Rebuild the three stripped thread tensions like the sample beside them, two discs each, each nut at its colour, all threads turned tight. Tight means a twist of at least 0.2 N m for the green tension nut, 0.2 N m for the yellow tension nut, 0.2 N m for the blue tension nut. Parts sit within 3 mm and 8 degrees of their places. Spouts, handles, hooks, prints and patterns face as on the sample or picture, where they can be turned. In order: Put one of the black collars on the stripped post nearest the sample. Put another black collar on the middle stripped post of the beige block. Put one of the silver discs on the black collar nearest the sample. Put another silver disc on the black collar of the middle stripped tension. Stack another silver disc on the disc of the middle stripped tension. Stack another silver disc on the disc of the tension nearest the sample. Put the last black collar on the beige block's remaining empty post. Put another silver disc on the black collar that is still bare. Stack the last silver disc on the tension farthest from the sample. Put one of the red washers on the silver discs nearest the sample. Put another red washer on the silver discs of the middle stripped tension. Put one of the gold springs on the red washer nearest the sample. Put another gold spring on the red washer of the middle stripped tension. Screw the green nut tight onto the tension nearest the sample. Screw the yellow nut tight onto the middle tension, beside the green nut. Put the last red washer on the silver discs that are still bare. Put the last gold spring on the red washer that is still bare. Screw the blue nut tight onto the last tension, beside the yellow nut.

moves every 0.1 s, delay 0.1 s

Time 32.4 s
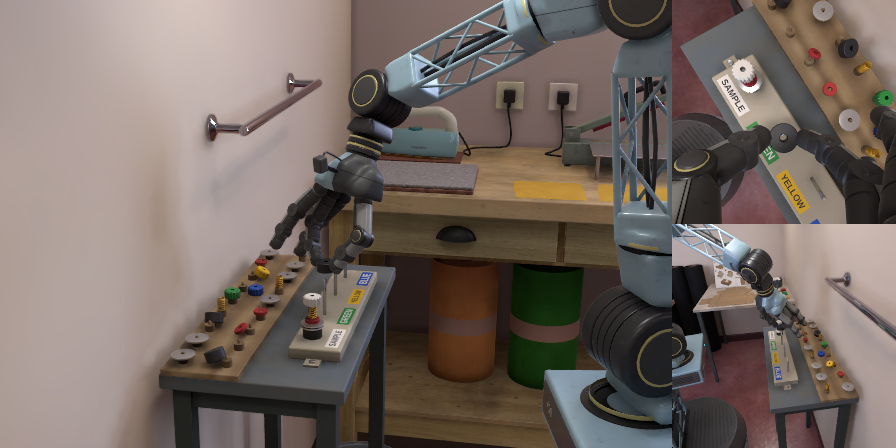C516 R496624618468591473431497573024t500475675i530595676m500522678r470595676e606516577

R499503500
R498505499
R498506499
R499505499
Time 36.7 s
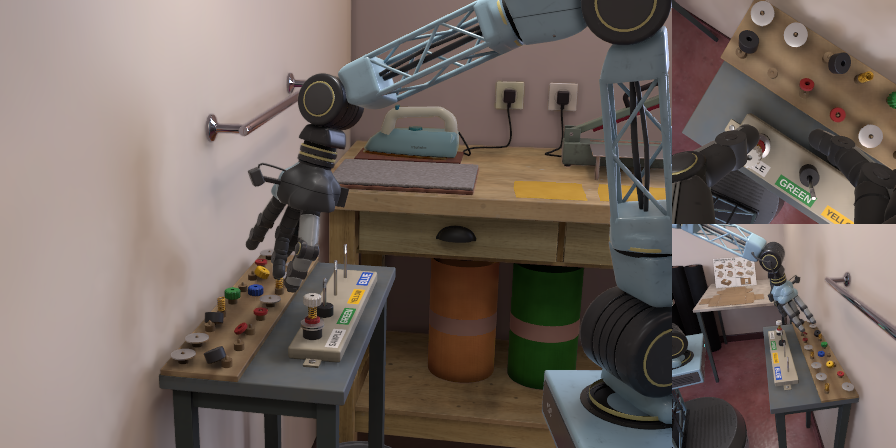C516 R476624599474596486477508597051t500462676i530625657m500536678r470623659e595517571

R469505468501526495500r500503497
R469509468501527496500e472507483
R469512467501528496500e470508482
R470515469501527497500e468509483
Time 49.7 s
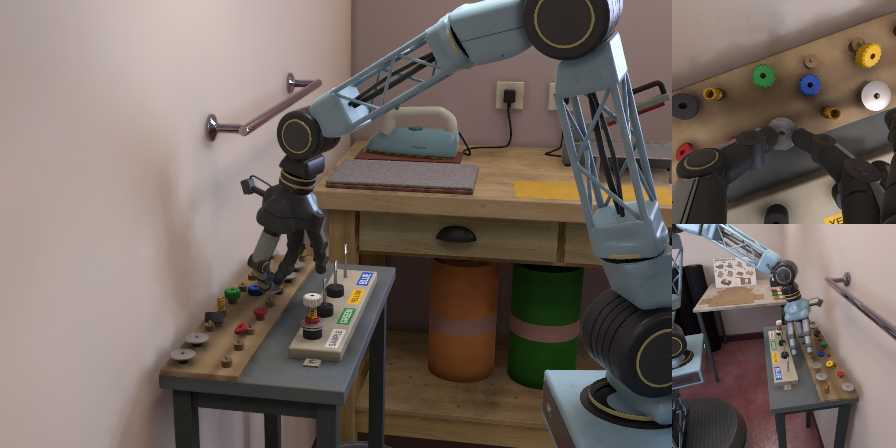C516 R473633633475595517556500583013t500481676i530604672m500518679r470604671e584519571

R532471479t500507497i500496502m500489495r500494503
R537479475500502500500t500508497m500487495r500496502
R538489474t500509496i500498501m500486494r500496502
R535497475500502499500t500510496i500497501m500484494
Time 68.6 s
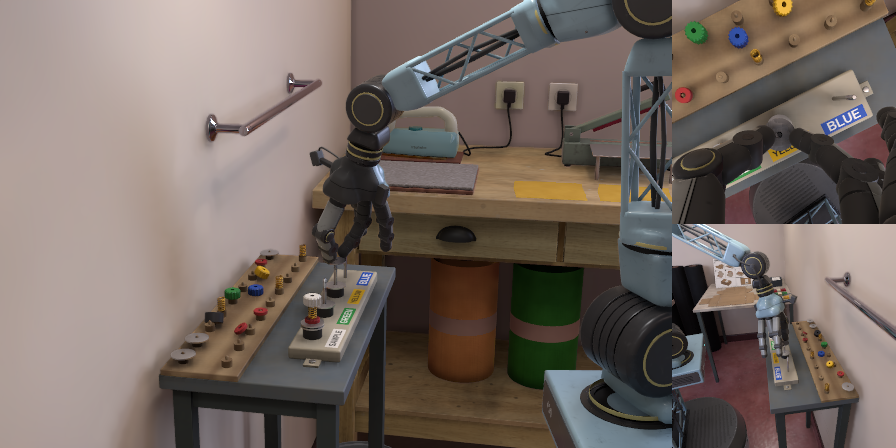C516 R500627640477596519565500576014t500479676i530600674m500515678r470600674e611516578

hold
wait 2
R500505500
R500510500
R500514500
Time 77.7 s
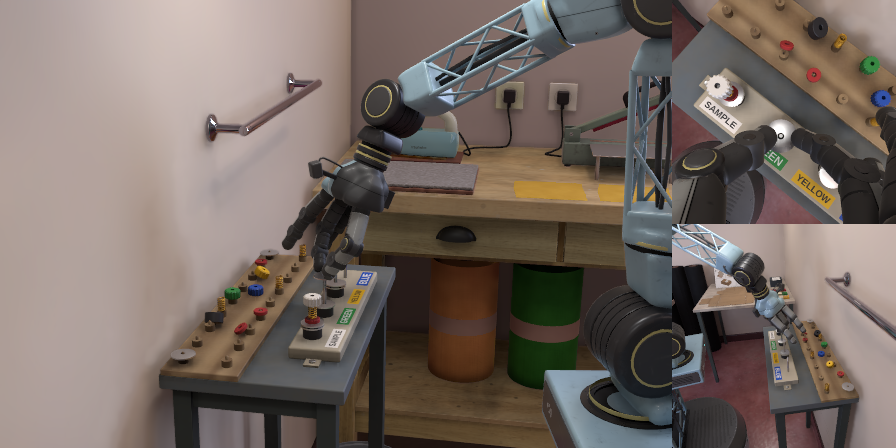C516 R495626618460590483459500591014t500480676i530599674m500517678r470599674e614516578

R500503500
hold
hold
hold
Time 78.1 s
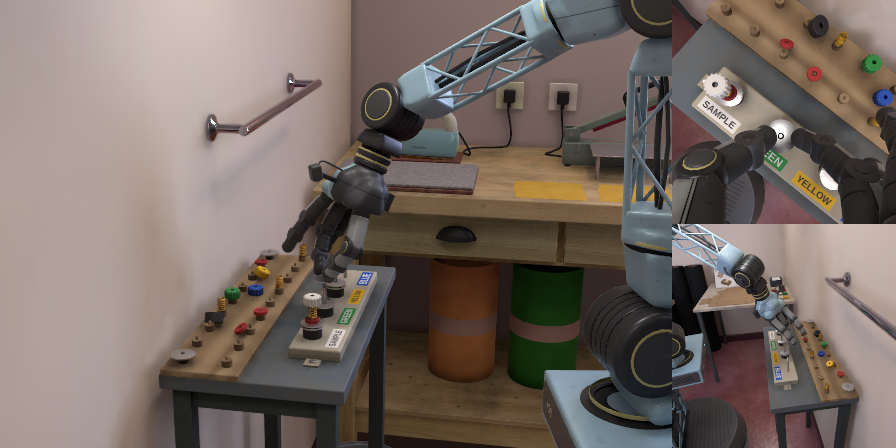C516 R495627618460590483460500591014t500480676i530599674m500517678r470599674e613516578

R500505501
R500511501
R500515500
R500515500
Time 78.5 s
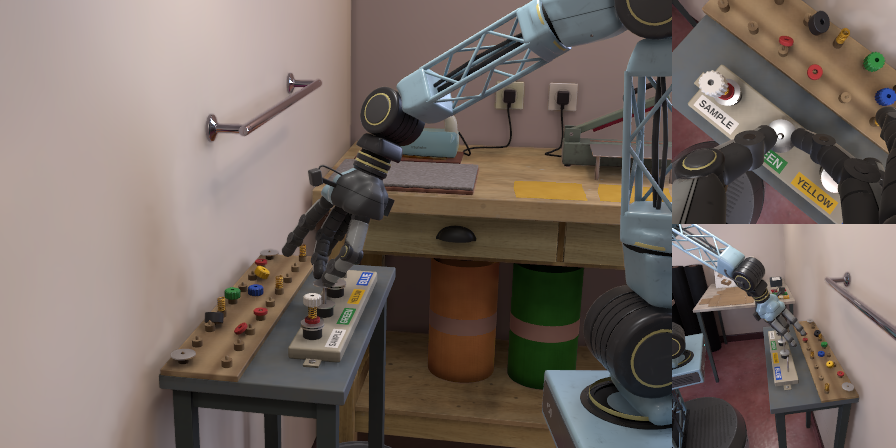C516 R495631618460590483460500591014t500480676i530599674m500517678r470599674e611516577

R500514500
R499514500
R500510500
R500507500r500501499
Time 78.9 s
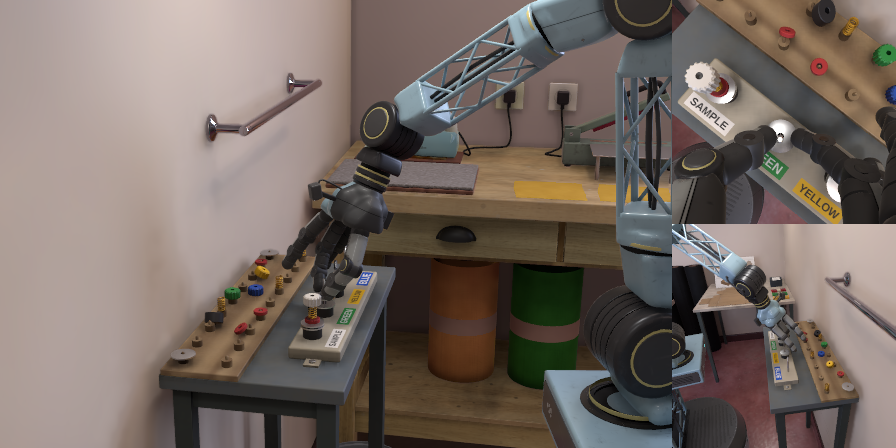C516 R495636618460590482460500591014t500480676i530599674m500517678r470599674e607516577

R500504500m500491497r500501500
Rt500507498i500498501m500490496r500498501
Rt500508497i500497501m500488495r500496502
Rt500509497i500497501m500486495r500494503
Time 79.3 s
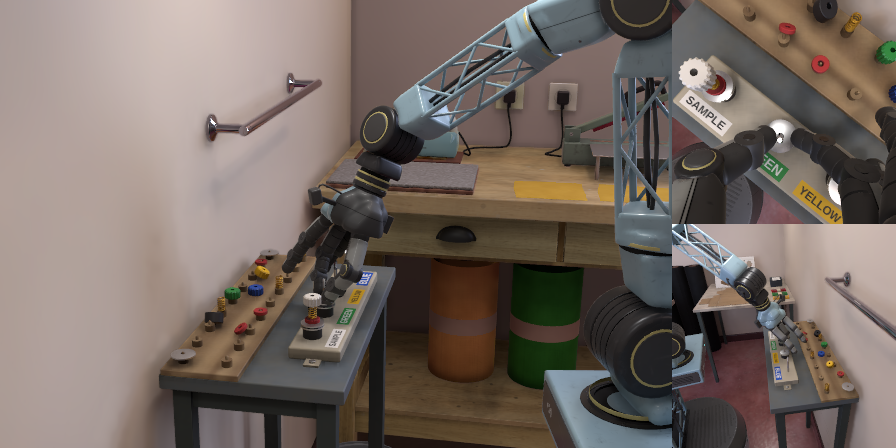C516 R495637618460590483459499591014t500480676i530597675m500517678r470600674e607516577

Rt500510496i500497501m500485494
Rt500509497i500502499m500487495r500499501
R500500500499499500500t500503498i500513493m500495497r500506497
Rt500496499i500520488m500504499r500517490
R500500500500499500500t500493500i500517489m500507500r500514491
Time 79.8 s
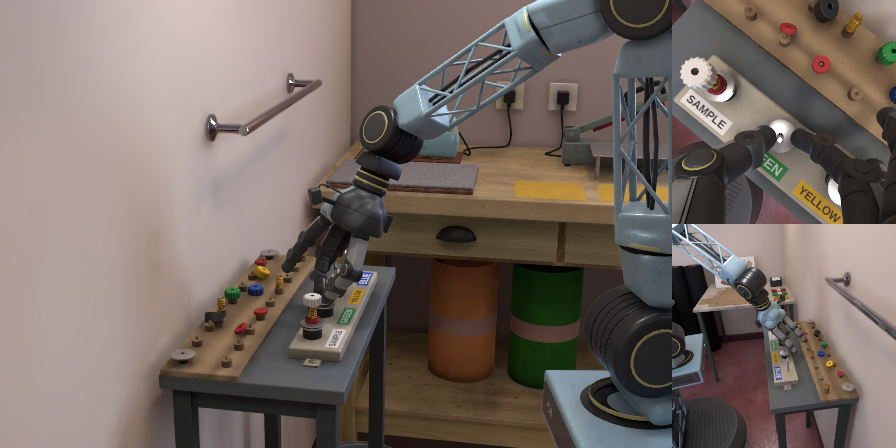C516 R495637618460590482458500591015t500479676i530607669m500517677r470607670e606516577

R501500500500498500500t500493500i500514490m500509501r500516488
R500499500i500509493m500505501r500512490
R500495500t500498500i500507495
R500489500i500505496
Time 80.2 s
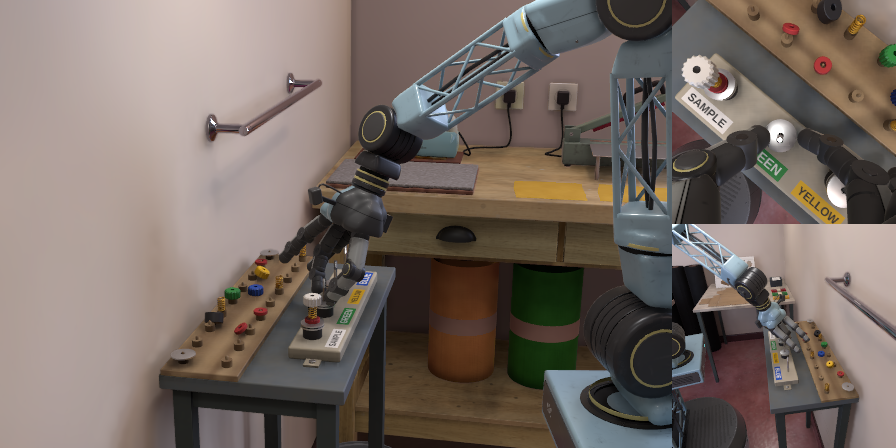C516 R495637618461590481456500590029t500473676i530622659m500525678r470623658e606516577

R496483499500503499500
R488480497501509497500
R480482494502516496500
R476489493502520495500
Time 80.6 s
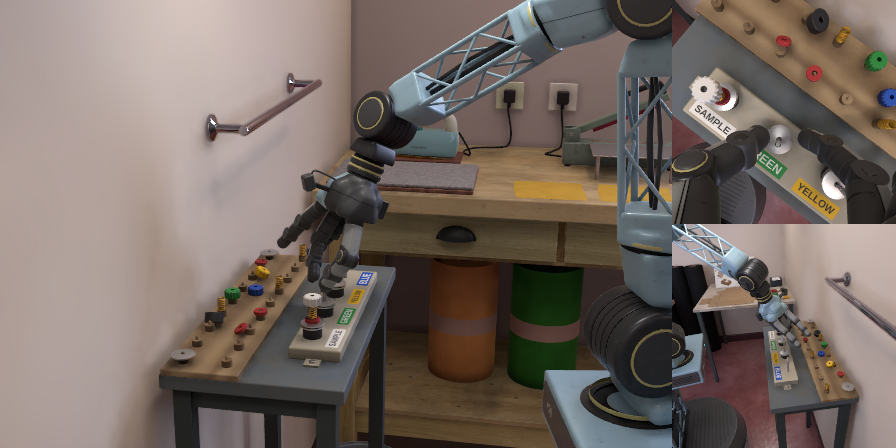C516 R491629617462591487467500595029t500473676i530625657m500525678r470624657e609516577

R473495492503522495500
R473499492503523496500
R474499492503523497500
R473500493503524498500
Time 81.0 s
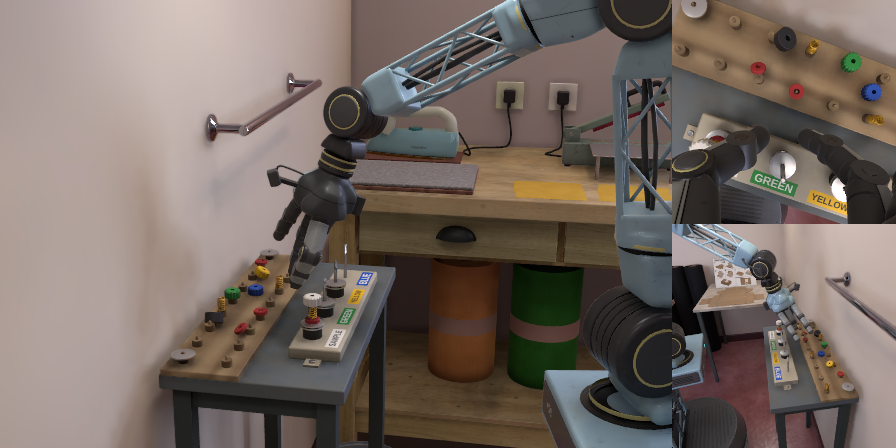C516 R481628615466594501498498600029t500473676i530625657m500525678r470624657e602517575

R472501492504524498500
R472501492505524499500
R471502492505525500500
R471503492505526502500
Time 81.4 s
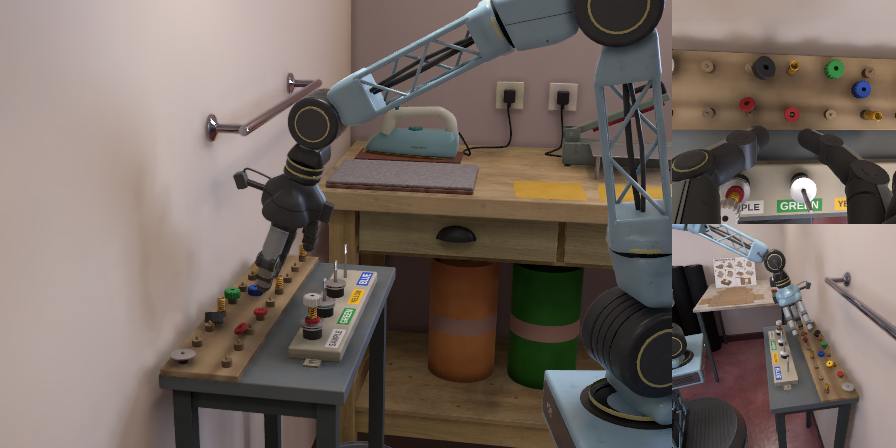C516 R469629612471594517532492595029t500473676i530625657m500525678r470625657e591518571

R470504492506527503500e466508478
R470505492506526504500
R471507492506524505500
R477509494505520505500
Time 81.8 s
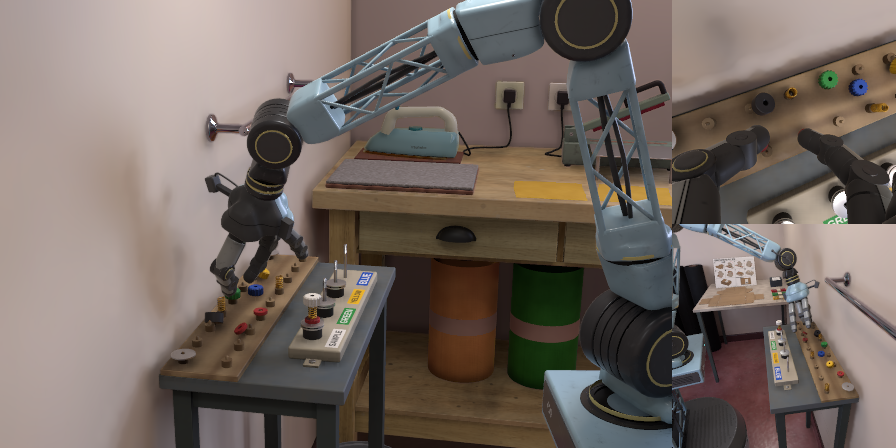C516 R457631609476591534563488576029t500473676i530625657m500525678r470625657e577522561

R486510496504512503500
R493509498502506502500
hold
hold
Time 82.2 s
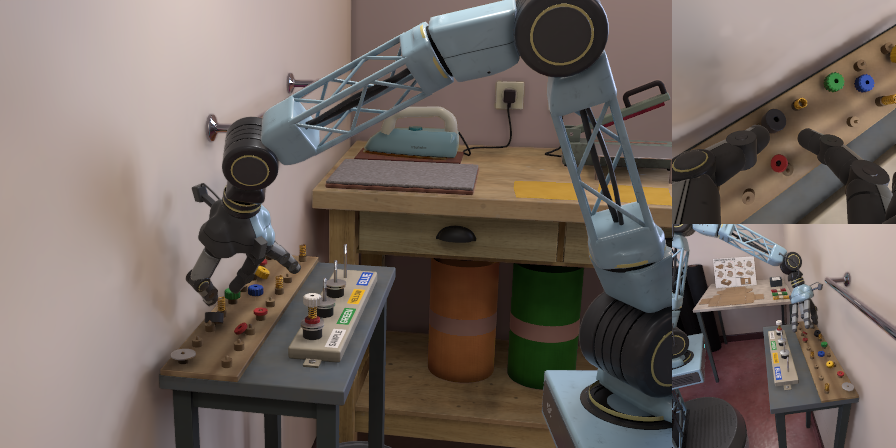C516 R453634608478589540573488568029t500473676i530625657m500525678r470625657e571524557

hold
R499502502
R499504504
R499506505e496501504
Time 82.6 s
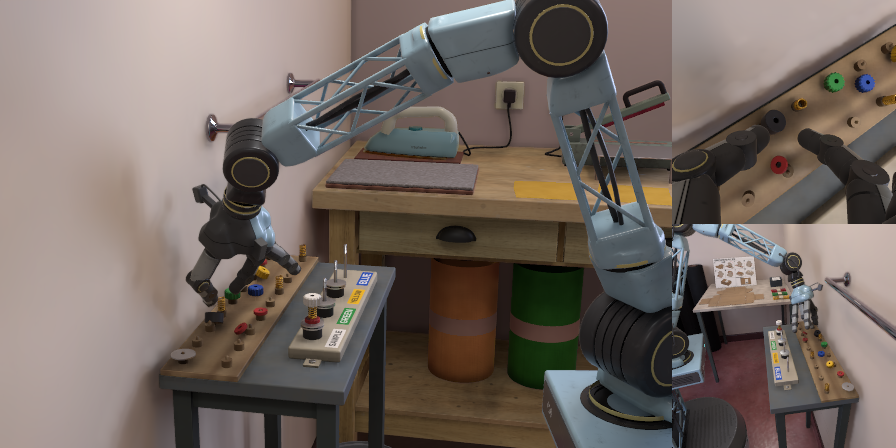C516 R453635609478589540572488568029t500473676i530625657m500525678r470625657e570524557

R499508504
R499509503
R500509501
R500506500
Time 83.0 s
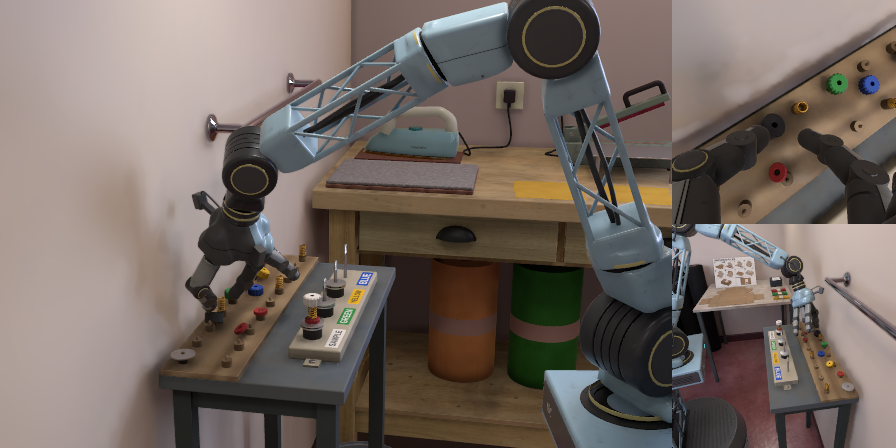C516 R453638610478589539572488568029t500473676i530625657m500525678r470625657e568525557

R500504501
R500503502
R502503505
R502502506
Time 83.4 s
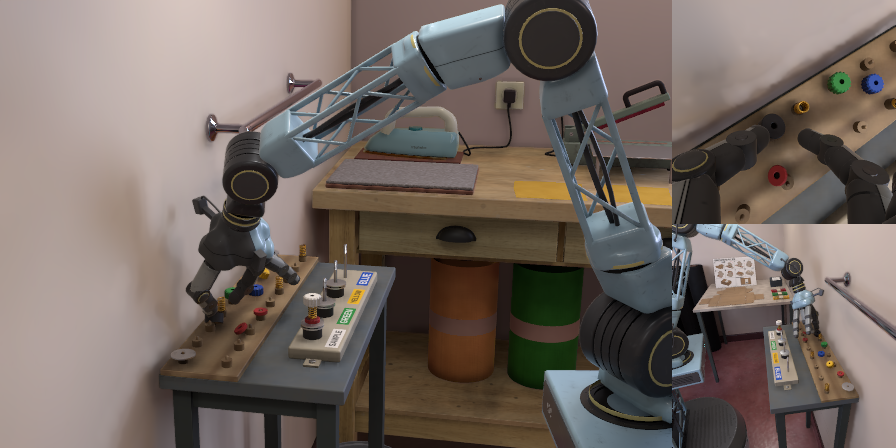C516 R453640611478589540572488568029t500473676i530625657m500525678r470625657e568525557

R502501506
R501500505
R501499503
R500497501
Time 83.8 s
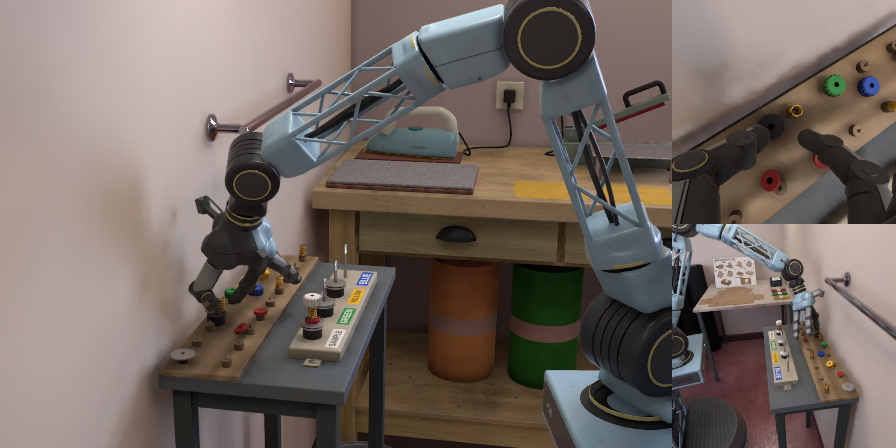C516 R453640613478589539572488568029t500473676i530625657m500525678r470625657e568525558

R501494500
R502492497
R504492495
R505494493
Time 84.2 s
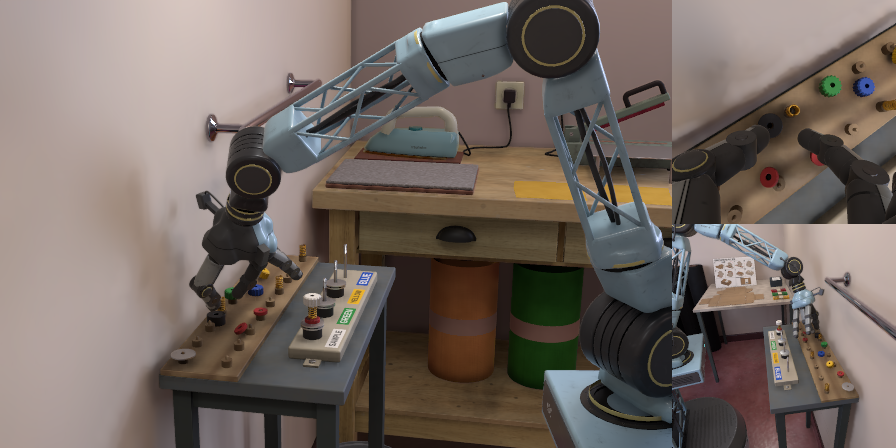C516 R454637612477589539572488568029t500473676i530625657m500525678r470625657e570524558

R505496493
hold
R501499498
hold
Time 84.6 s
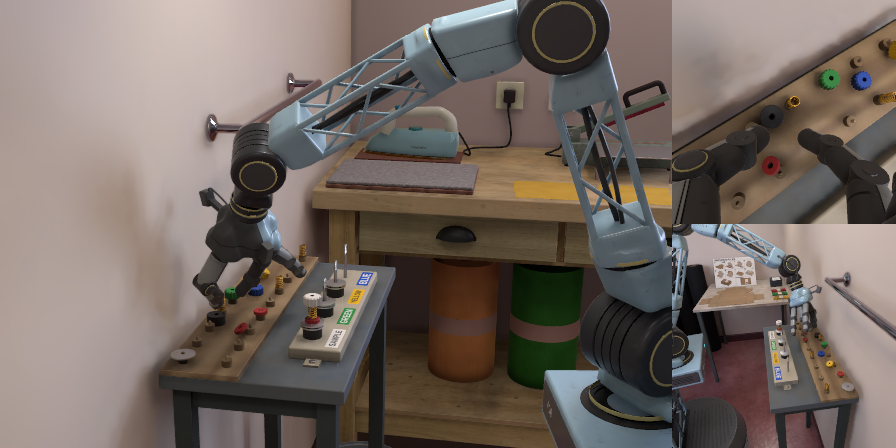C516 R456636610478589540572488568029t500473676i530625657m500525678r470625657e572524558

hold
R498502509
R495506518
R495511520
R497513513
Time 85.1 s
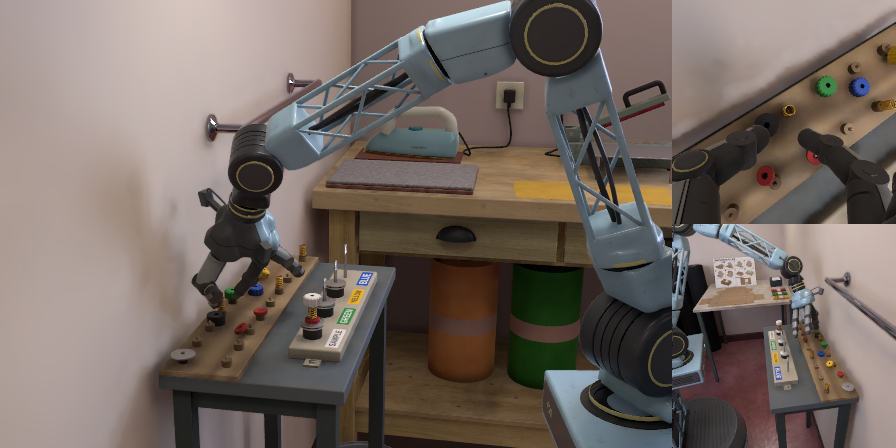C516 R454638615478589539572488568029t500473676i530625657m500525678r470625657e569525559

R499511506
R500508502
R502504500
R504503499
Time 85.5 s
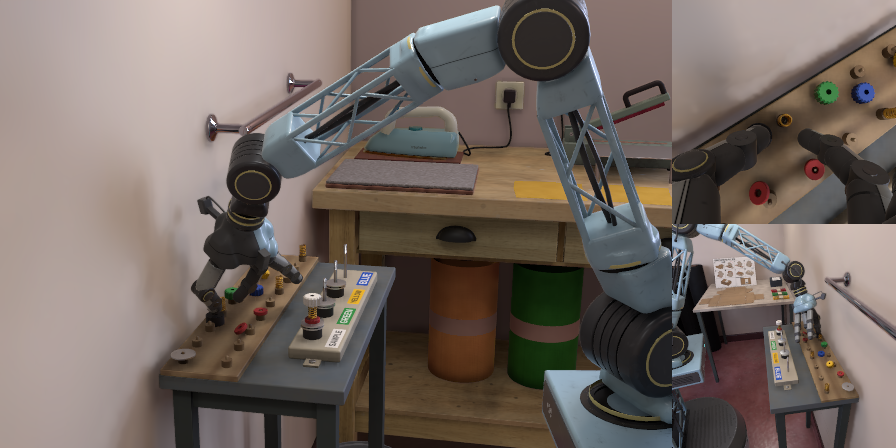C516 R454641617477589539572488568028t500474675i530625657m500525678r470625657e567525559

R507502499
R510502498
R512502498t500499501
R513502498
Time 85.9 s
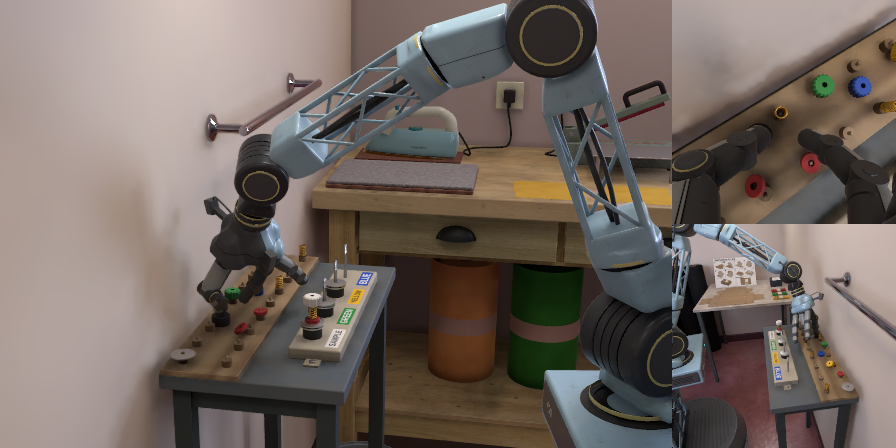C516 R457642616477589539573489568028t500474675i530625657m500525678r470625657e570524559

R512502498
R511502498
R508502498
R505502499
